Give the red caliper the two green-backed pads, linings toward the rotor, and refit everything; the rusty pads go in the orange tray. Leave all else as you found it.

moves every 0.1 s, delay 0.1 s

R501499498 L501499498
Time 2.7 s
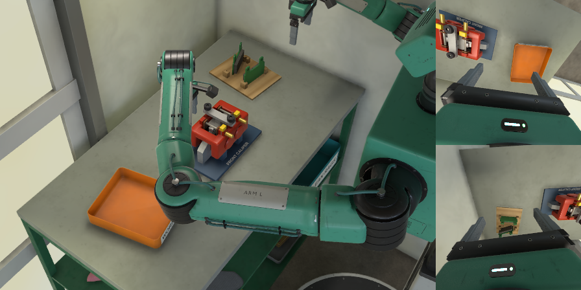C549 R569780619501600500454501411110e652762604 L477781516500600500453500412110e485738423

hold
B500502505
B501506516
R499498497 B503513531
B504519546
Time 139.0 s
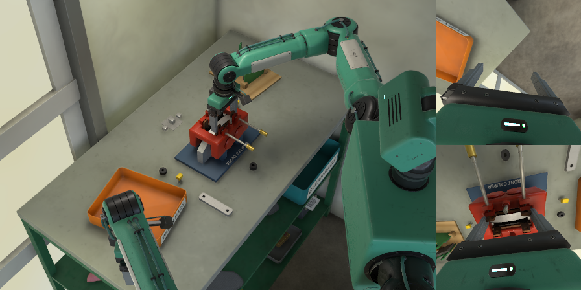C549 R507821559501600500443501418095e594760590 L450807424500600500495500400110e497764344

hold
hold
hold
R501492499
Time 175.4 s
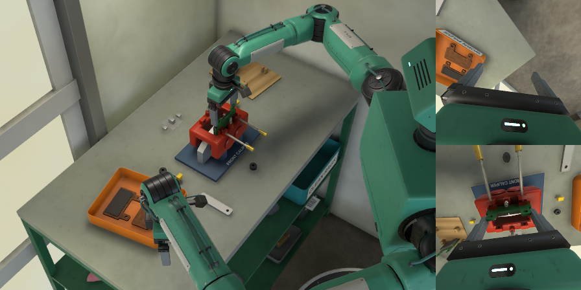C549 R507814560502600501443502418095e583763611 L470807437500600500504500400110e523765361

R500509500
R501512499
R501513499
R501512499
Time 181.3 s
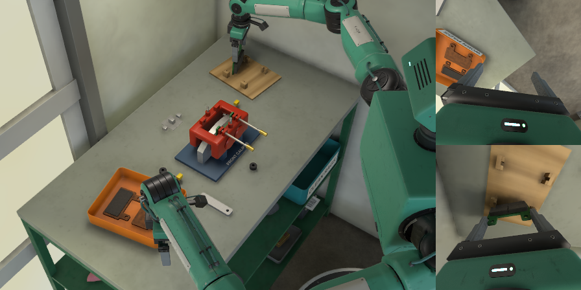C549 R521835663499600500471500404095e599758615 L470807437500600500504500400110e523765361

R502498499500500500490
R501498499500500500490
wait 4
R502494499
R502489499
R502481499
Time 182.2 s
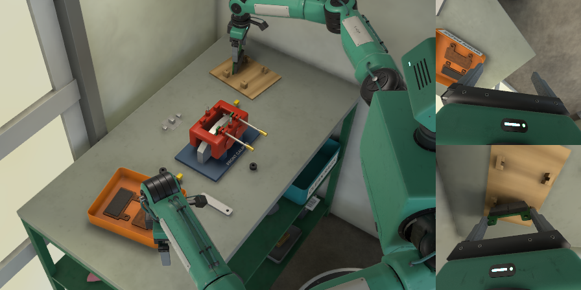C549 R521835663499600500471500404095e599758615 L470807437500600500504500400110e523765361

R502475498
R501467495
R500462491
R498461482
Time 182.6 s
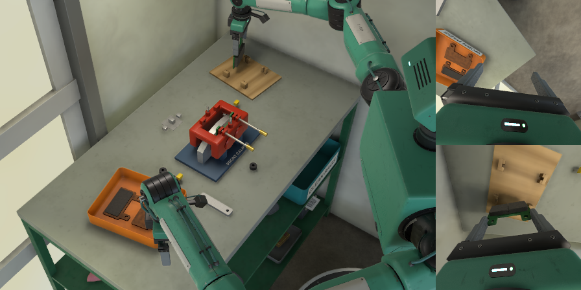C549 R521825663499600500471500404095e601755616 L470807437500600500504500400110e523765361

R494461471500500501500
R493461465
R493461463
R493463463
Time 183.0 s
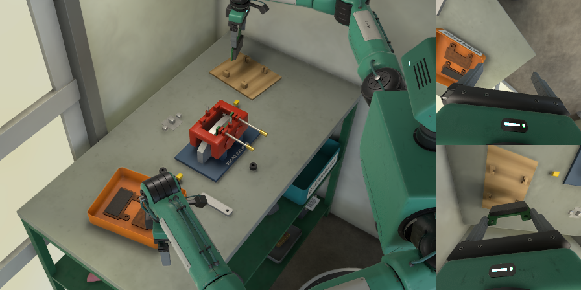C549 R519807650498600501471500404095e607750616 L470807437500600500504500400110e523765361

R493465463499501500500
R492470460499502500500
R491476457500502500500
R491484454500503500500
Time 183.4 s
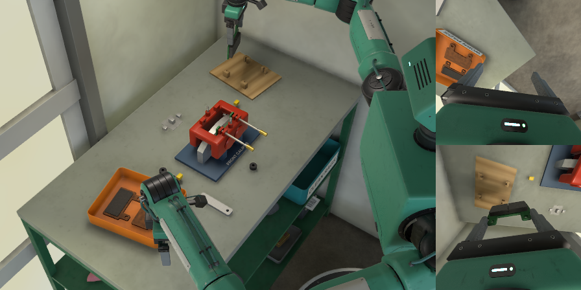C549 R515794634499600500469500405095e606750616 L470807437500600500504500400110e523765361

R490490452499505500500
R490495450499506500500
R490497449500506500500
R490498449500506500500
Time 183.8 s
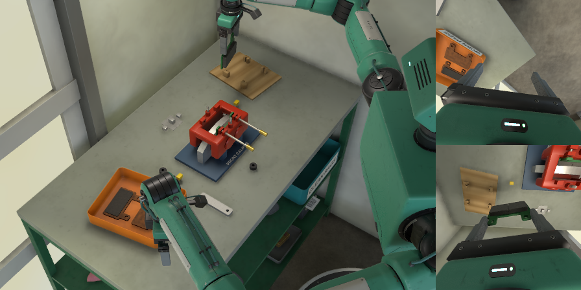C549 R510791613499600501461500408095e602752616 L470807437500600500504500400110e523765361

R490498449499506500500
R490498449499506499500e474508496
R490498449500506499500
R490497449500506500500
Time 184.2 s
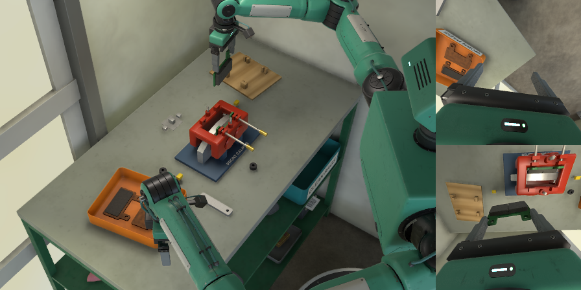C549 R505791591500600500453500412095e592756614 L470807437500600500504500400110e523764361

R490498449499506500500
R491500453499506500500
R493505459500505500500
R496513473500503500500
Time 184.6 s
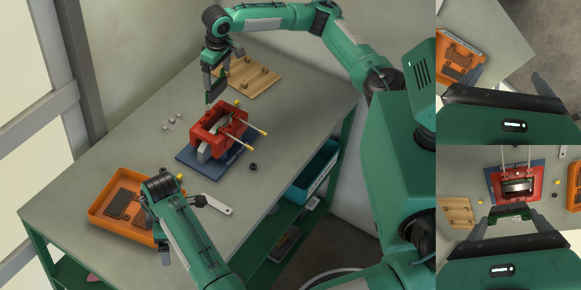C549 R501792571500600500445501417095e580760610 L470807437500600500504500400110e523764361

R499520486
R500518495500501500500
R501512499
R501505499
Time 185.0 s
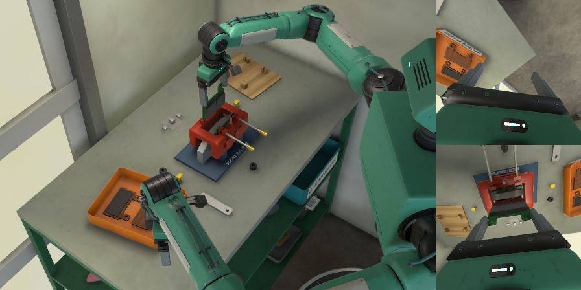C549 R499800565501600500443501418095e579763609 L470807437500600500504500400110e523764361

hold
hold
hold
hold
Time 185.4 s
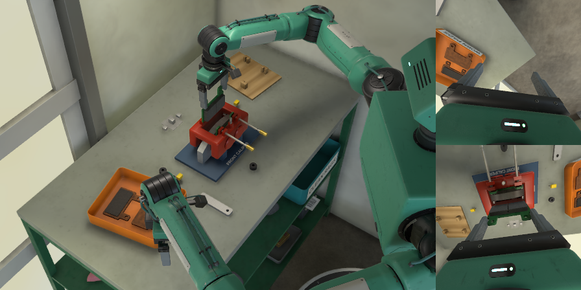C549 R499801565501600500443501418095e579763609 L470807437500600500504500400110e523764361

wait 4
R501501500
R501505500
R501508500
R501509499
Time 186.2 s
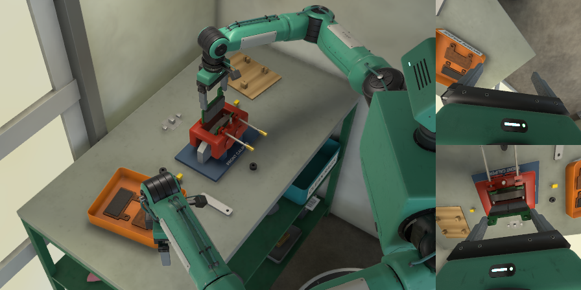C549 R499804565501600500443501418095e579764610 L470807437500600500504500400110e523764361

R501508499
R501507499
R501506499
R502504499
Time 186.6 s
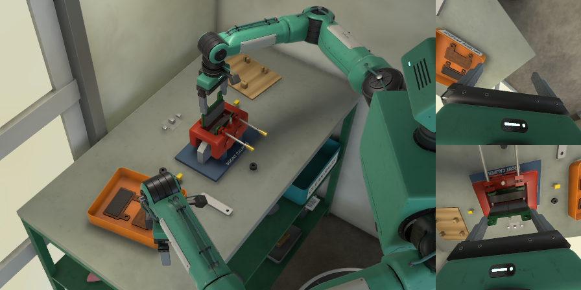C549 R499808565501600500443501418095e580764610 L470807437500600500504500400110e523764361

hold
hold
R501498499
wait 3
R501500499
R500503499
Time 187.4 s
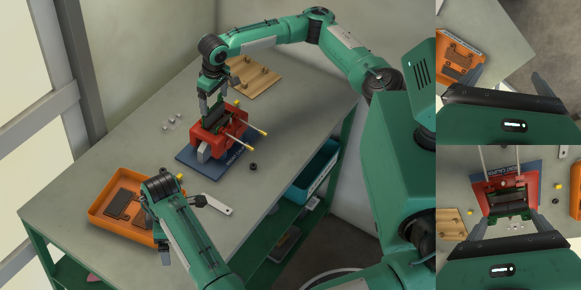C549 R499809566501600500443501418095e580765610 L470807437500600500504500400110e523764361

R500506500
R501507500500500500500
R501507500
R501505499
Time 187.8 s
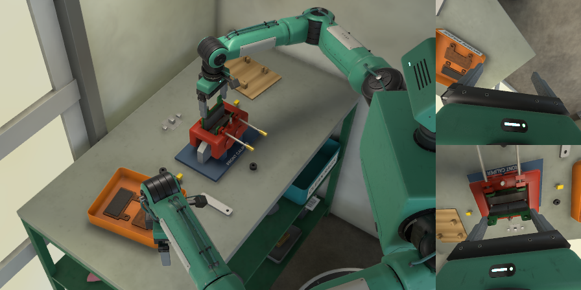C549 R499812566501600500443501418095e580765610 L470807437500600500504500400110e523764361

R501502499
hold
hold
hold
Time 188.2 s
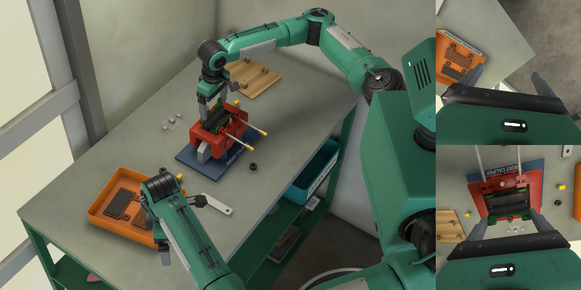C549 R499814566501600500443501418095e580766609 L470807437500600500504500400110e523764361

R502501499
R503505498
R503510498
R502512498
R501512499
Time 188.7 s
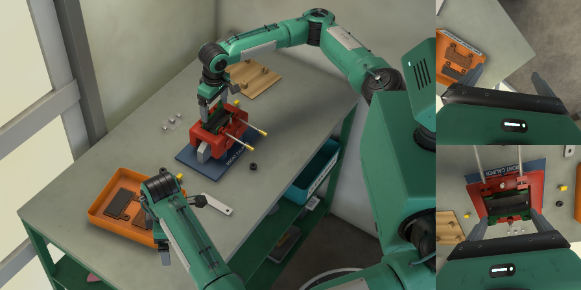C549 R499818565501600500443501418095e581767610 L470807437500600500504500400110e523764361

R501511499
R501508499e497500499
R502505499
R502501499
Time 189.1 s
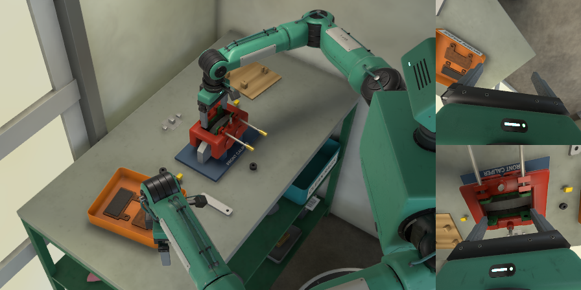C549 R499823565501600500443501418095e581767610 L470808437500600500504500400110e523765361

hold
hold
R501500499500500499515
hold
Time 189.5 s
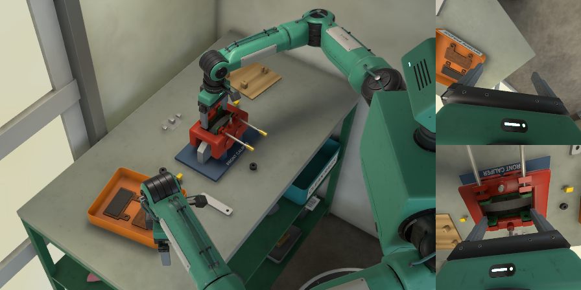C549 R500823565500600500443500418096e581767610 L470807437500600500504500400110e523765361

hold
hold
hold
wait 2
R501488499
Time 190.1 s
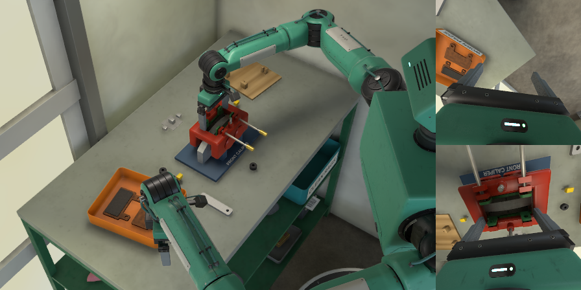C549 R500824565501600500443501418110e581767610 L470807437500600500504500400110e523765361

R500478500
R496479503
R489485507
R479485513
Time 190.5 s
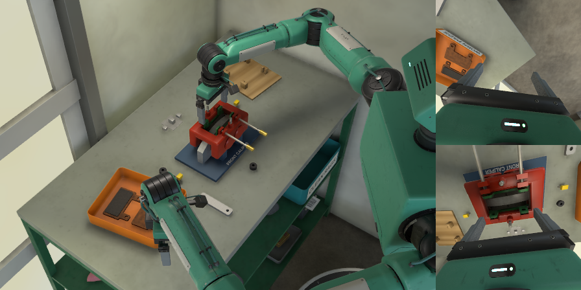C549 R498817567501600500443501418110e580766609 L470807437500600500504500400110e523765361

R470482519500500500460
R464485523500500500460
R462491524501500501460
R464501523501500501460
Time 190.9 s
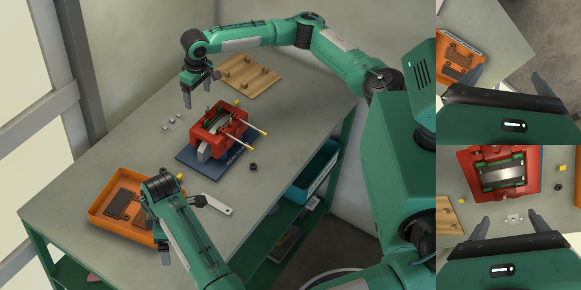C549 R482811577501600500443500418070e569767605 L470807437500600500504500400110e523765361

R468511521501500500460
R474524517501500500480
R480535512501500501500
R485541510e487511489
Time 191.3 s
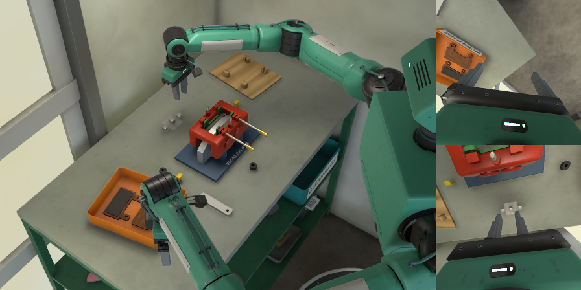C549 R469821585502600500443501418029e560772599 L470807437500600500504500400110e523765361

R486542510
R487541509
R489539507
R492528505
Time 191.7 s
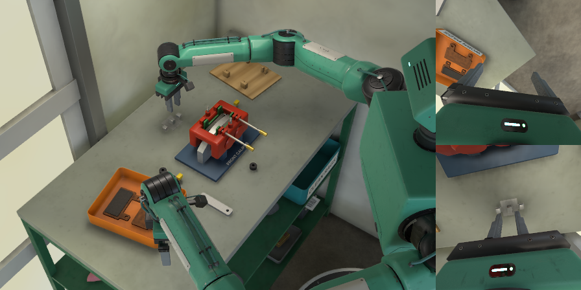C549 R464837589502600500443501418029e557775595 L470807437500600500504500400110e523764361

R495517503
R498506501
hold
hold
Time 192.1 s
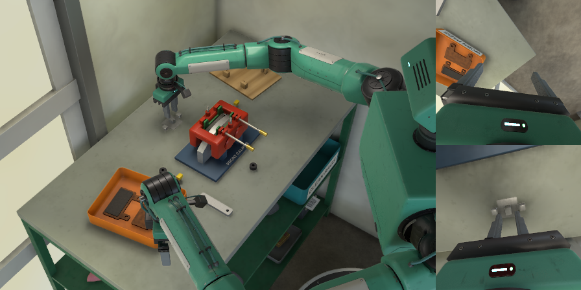C549 R461844590501600500443501418029e554779592 L470807437500600500504500400110e523765361

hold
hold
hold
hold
